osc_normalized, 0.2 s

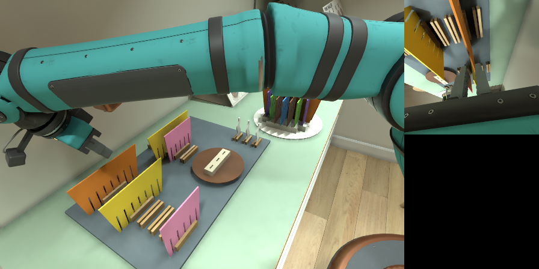R 865 111 141, -12 -49 -87, 97 -24 0, 14. Camera 502 420 462, 31 -76 -57, -94 -34 -5

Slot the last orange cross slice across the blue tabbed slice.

[-0.004, -0.003, 0.001, -0.005, 0.003, -0.001, 0.74]
